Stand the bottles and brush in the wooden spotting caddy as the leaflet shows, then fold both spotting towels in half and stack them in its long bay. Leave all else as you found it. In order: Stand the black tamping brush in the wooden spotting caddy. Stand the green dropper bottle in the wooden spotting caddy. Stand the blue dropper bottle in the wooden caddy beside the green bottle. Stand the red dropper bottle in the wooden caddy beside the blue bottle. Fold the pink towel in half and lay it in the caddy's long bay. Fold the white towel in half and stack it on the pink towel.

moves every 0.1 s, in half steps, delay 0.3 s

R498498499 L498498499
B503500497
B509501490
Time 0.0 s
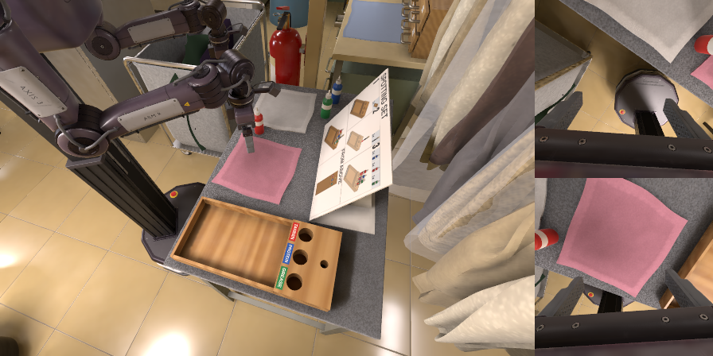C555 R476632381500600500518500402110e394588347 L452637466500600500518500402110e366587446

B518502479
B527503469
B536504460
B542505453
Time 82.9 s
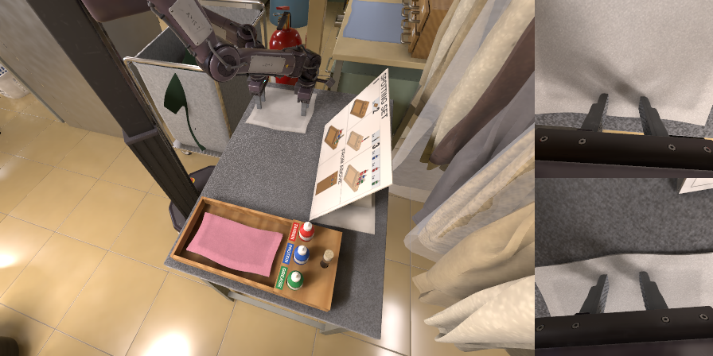C555 R528673454501600501470501405041e462583403 L482673468500600500470500404041e409584501

hold
hold
R498504499500500500490 L498504499500500500490
R498504499500500500490 L498504499500500500490
R498504499500500500490 L498502499500500500490
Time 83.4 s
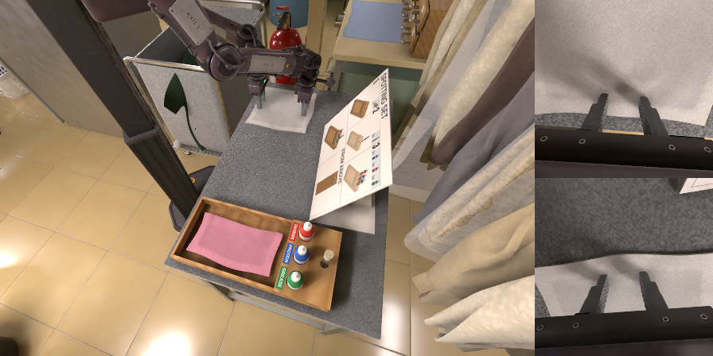C555 R528673454500600501470501405041e462583403 L482673468500600500470500405041e409584501

R498504499500500500490 L498502501500500500490
R497504497500500500490 L498502501500500500490
R497504497500500500490 L498504501500500500490
R497504497500500500490 L498502501502500501490
R497504497500500500490 L496502501502500501490
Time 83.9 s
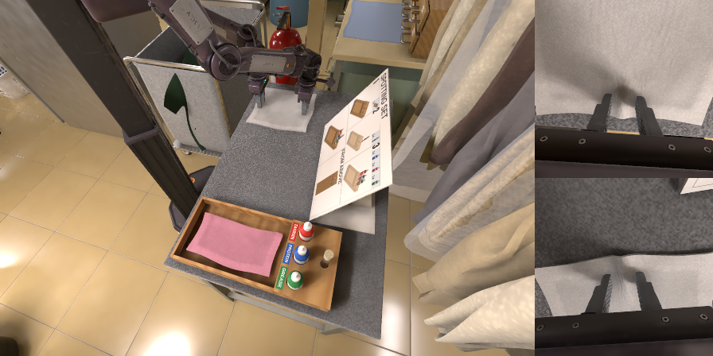C555 R528673454500600500470500404032e462582403 L482673468500600500470500405032e409584501

R497504497500500500493 L496504499500500500490
R497504497500500500493 L496504501500500500493
L496502501500500500495
hold
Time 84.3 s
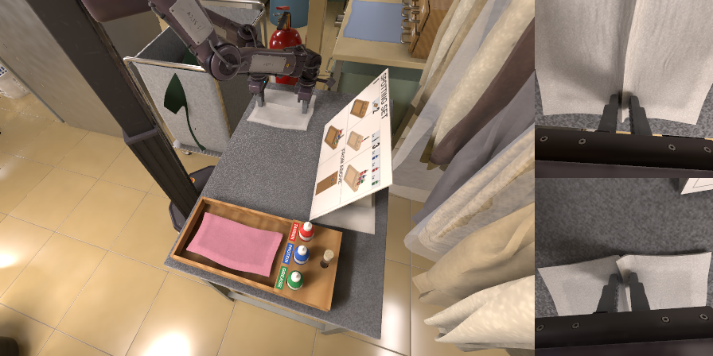C555 R528673454500600501470501404014e462582403 L482673468500600500470500405013e409584501

hold
R497504497500500500490
L496504501500500500490
hold
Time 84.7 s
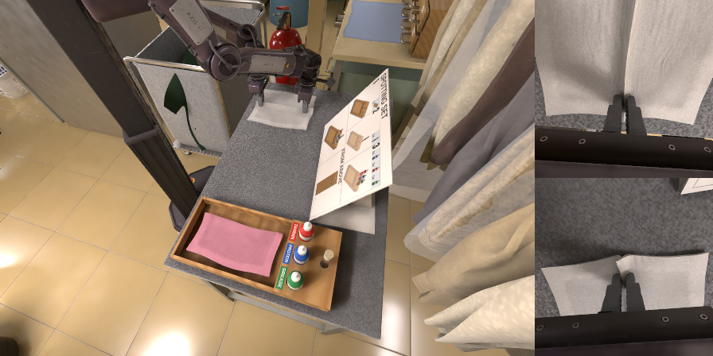C555 R528673454500600501470501404006e462583403 L482673468501600500470500405006e409584501

hold
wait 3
R497484497 L496484501
R497464497 L496464501502500501500
R496446499502500494500 L498448501503500497500
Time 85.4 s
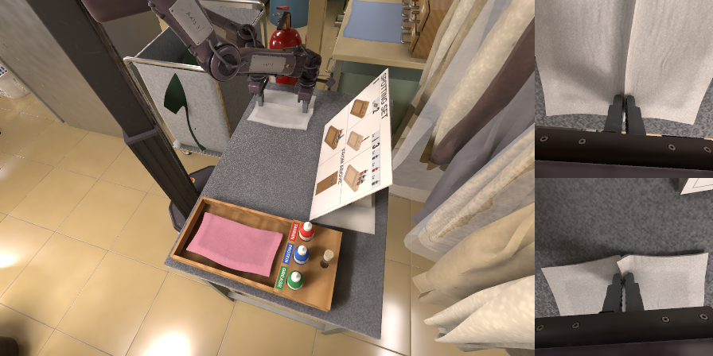C555 R528673454500600501470501404004e462583403 L482673468501600500470500405005e409584501

R496434499505500491500 L496438499505500491500
R497424497506500485500 L496426499508500486500
R499418498507500481500 L496418499509500482500
R498414499510500480500 L498414499510500480500
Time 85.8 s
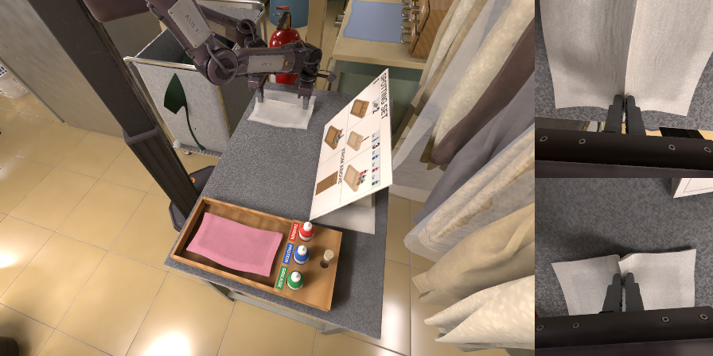C555 R528667454502600501470502404004e458584400 L482667468502600501470501405005e406585501

R500414500512500480500 L499414502512500480500
R500418500510500480500 L498418499512500480500
R499424498510500480500 L498426499510500480500
R499440498509500484500 L498442499509500484500
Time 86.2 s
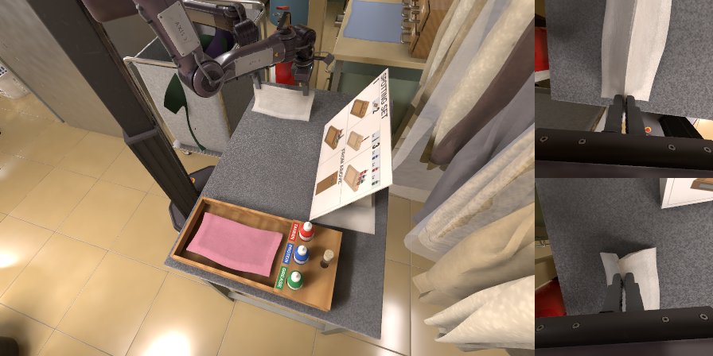C555 R528649454515599507471512405004e450587392 L482649468515599507471511405004e398586504

R498460499505500489500 L498458499507500490500
R500480500 L500478500
R500494500
R500498500502500499500
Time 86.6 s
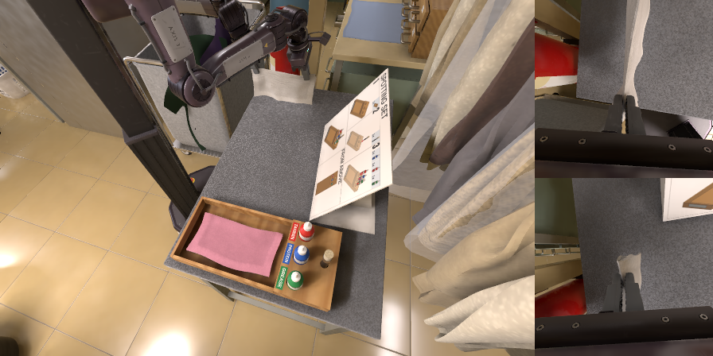C555 R528633454528595515474522406004e446588384 L482633468529595514473522406004e395585509

L496500499501500498500
hold
hold
L498498499
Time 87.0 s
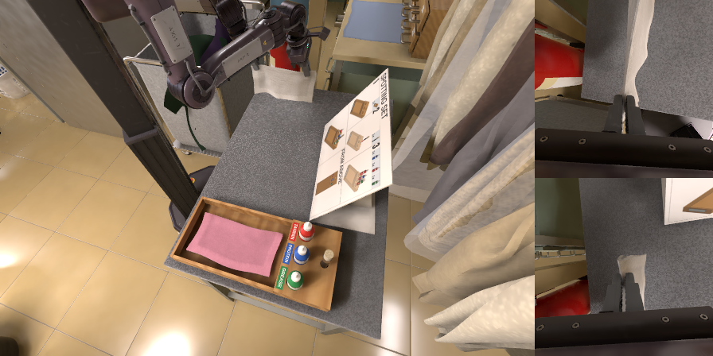C555 R528630454530594516474524406004e446588383 L482630468530594515474523406004e395585509

hold
B500500499
B500500496
B501500489
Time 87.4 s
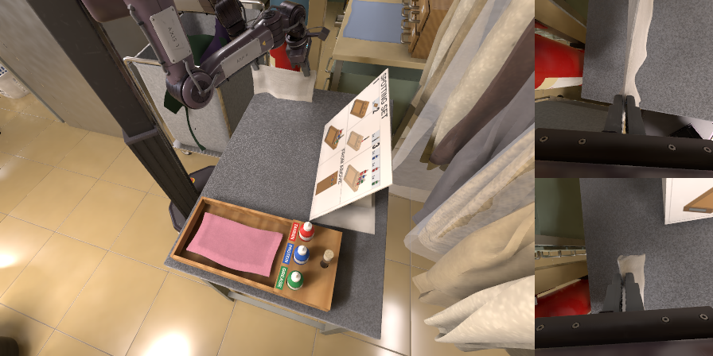C555 R528630454530594516474524406004e446588383 L482630468531594515474524406004e395584510

B501500482
B501500475
B502500469
B503500463
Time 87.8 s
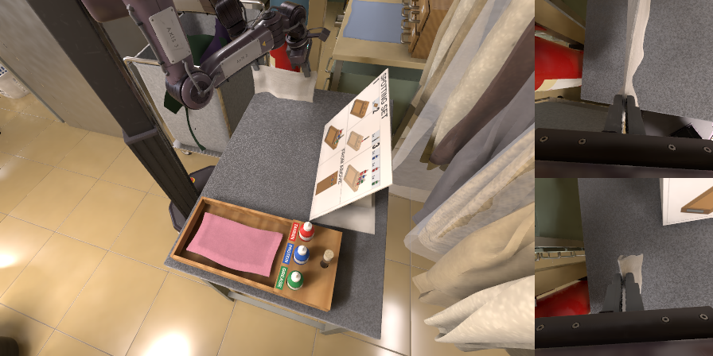C555 R528630452531594515473524407004e445588382 L482630467531594515473524407004e396584510

B503500457
B502500452
B503500446
L496498499500500500500 B503500441
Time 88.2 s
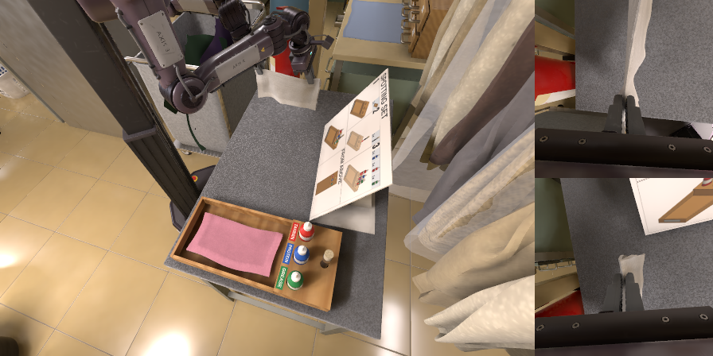C555 R531630440532594513464524410004e441588378 L486630459532594512464524410004e405584510

B504500436
B504500433
B504500429
B504500426
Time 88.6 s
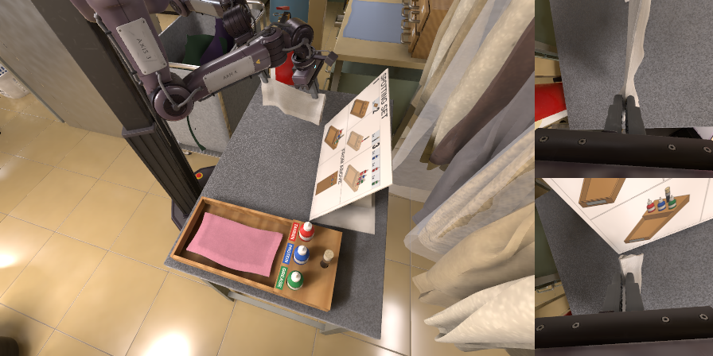C555 R532630419534594507450524417004e434588373 L492630445534594506450524417004e419584509

B505500422
B505500420
R498500499498502499500 B505500419
B505500418
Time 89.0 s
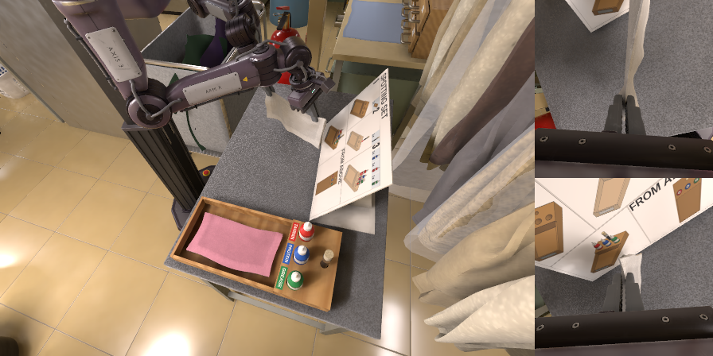C555 R529630391534594500433524429004e422588367 L495630425534594499433524429004e438584503

B505500417
B504500417
B504500418
B505500419
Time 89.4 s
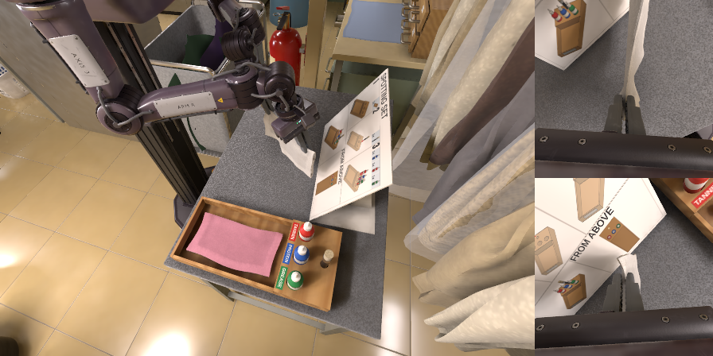C555 R517630361533594490418524449004e409588363 L493630402533594490418524448004e457584492

B505500421
L499500502 B504500422
B504500425
B504500428
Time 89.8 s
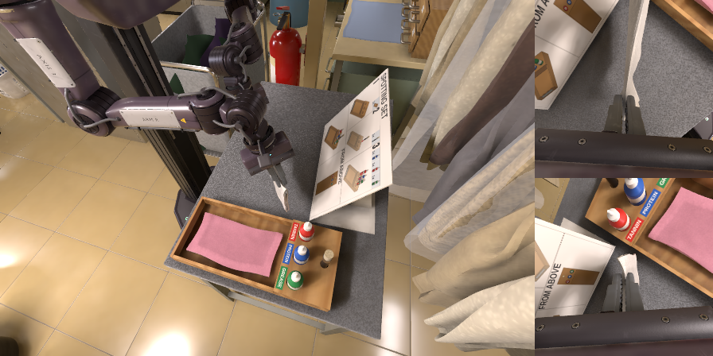C555 R498630334530594482407524471004e394588364 L485630380530594482407524471004e473584476

B504500432
B504500437
B504500441
B503500446
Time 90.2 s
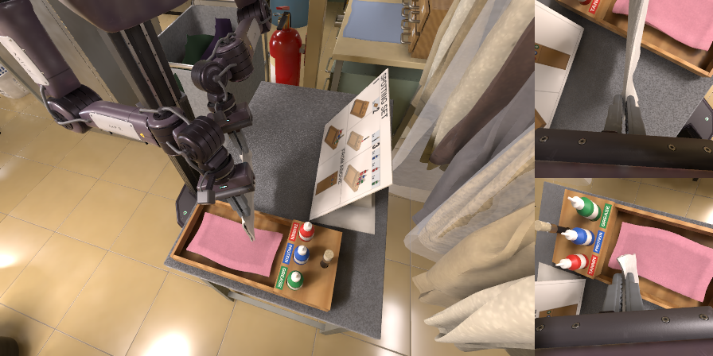C555 R475630314525594476403524493004e380588368 L473631362525594476403524493004e484584458

B503500451
B503500457
B502500463
B501500469
